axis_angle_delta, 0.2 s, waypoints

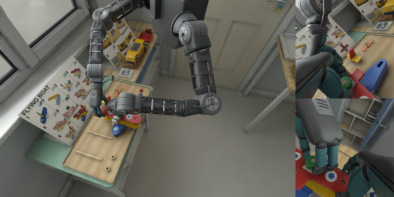R 534 234 107, -14 13 -98, 67 74 1, 47, tips 15 14 124, 24 76 125, 6 76 126, -10 43 56. L 465 296 125, -1 1 -100, -46 89 1, 31, tips 17 -25 124, 23 -71 125, 6 -72 125, -10 -40 63. Base. Camera 500 781 867, -23 -55 -81, -91 42 -3

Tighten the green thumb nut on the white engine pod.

right position: -0.1 0.0 0.0; rotation: 0.11 -0.39 -0.91 0.7; gripper: 3.3; thumb: 0.1 1.4 -0.2; index: -0.1 -0.7 -0.1; middle: 0.0 -0.7 -0.2; ring: 0.0 0.0 0.0
left position: -0.2 -0.1 0.0; rotation: -0.01 -0.03 1.00 25.0; gripper: 3.1; thumb: 0.0 -0.1 0.0; index: 0.0 0.0 0.0; middle: 0.0 0.1 0.0; ring: 0.0 0.0 0.0
base: 0.0 0.0 0.0
